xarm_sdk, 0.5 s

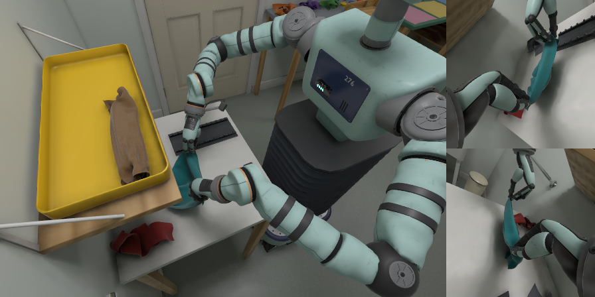R 514 -91 122, 6 7 -100, 69 72 9, 0, tips 12 33 105, 14 44 106, 3 43 106. L 546 76 123, 8 -6 -100, -74 66 -10, 0, tips 12 -32 105, 18 -40 105, 3 -40 104. Base. Camera 614 335 709, -26 -53 -80, -91 41 3
right.set_servo_cartesian([513.6, -90.8, 122.1, 174.6, -0.2, 136.4])
right.set_gripper_position(0)
right.move_thumb(11.8, 33.1, 105.1)
right.move_index(14.0, 44.4, 105.7)
right.move_middle(3.3, 43.2, 105.9)
left.set_servo_cartesian([545.6, 75.9, 123.0, -174.4, 0.3, -131.7])
left.set_gripper_position(0)
left.move_thumb(12.3, -32.0, 104.6)
left.move_index(18.4, -40.2, 104.9)
left.move_middle(2.9, -39.6, 104.1)
base.move(0.0, 0.0, 0.0)

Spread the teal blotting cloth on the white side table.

right.set_servo_cartesian([523.3, -88.3, 189.5, 172.1, -0.1, 138.4])
right.move_thumb(15.1, 55.3, 95.6)
right.move_index(15.9, 30.3, 99.9)
right.move_middle(3.8, 35.6, 102.0)
left.set_servo_cartesian([536.0, 83.2, 190.2, -172.0, 0.1, -126.6])
left.move_thumb(14.6, -52.8, 95.9)
left.move_index(15.9, -26.9, 98.8)
left.move_middle(3.6, -34.5, 101.3)
